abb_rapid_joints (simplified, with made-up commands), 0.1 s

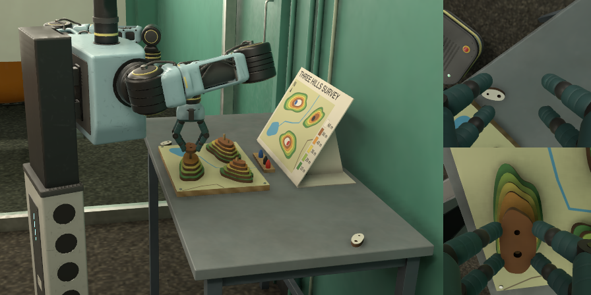R joints 102 10 -105 114 96 -75 126, 310 32 917, 0 -2 -100, 91 -40 1, 25, tips 18 -20 130, 19 21 131, -19 21 131, -19 -20 131. L joints 79 99 -77 126 93 -91 -114, 342 401 966, 0 0 -100, 78 63 0, 46, tips 19 31 131, 19 -31 131, -19 -31 131, -19 30 131. Torso joints 683. Base. Camera -436 -1490 1521, 46 82 -34, 88 -48 3
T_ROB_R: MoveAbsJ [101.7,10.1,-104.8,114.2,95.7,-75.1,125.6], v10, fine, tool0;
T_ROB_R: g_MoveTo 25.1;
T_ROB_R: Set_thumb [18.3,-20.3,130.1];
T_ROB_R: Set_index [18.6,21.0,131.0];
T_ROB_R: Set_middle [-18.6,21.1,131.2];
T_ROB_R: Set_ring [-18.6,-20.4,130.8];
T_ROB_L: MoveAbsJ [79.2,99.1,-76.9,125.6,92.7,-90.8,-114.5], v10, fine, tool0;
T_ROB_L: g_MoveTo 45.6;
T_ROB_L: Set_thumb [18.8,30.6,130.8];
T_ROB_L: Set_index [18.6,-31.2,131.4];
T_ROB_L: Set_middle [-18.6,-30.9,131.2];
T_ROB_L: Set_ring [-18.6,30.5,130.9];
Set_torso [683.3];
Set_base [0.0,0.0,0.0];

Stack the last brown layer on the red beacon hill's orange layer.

T_ROB_R: MoveAbsJ [101.1,9.9,-105.5,114.2,94.8,-74.5,125.9], v30, fine, tool0;
T_ROB_R: g_MoveTo 10.0;
T_ROB_R: Set_thumb [17.9,3.9,119.0];
T_ROB_R: Set_index [18.6,-18.9,106.7];
T_ROB_R: Set_middle [-18.6,-19.0,106.3];
T_ROB_R: Set_ring [-18.6,18.1,107.0];
T_ROB_L: g_MoveTo 46.0;
T_ROB_L: Set_thumb [18.8,30.7,131.1];
T_ROB_L: Set_middle [-18.6,-30.7,131.2];
T_ROB_L: Set_ring [-18.6,31.4,131.0];
Set_base [0.1,0.1,0.0];
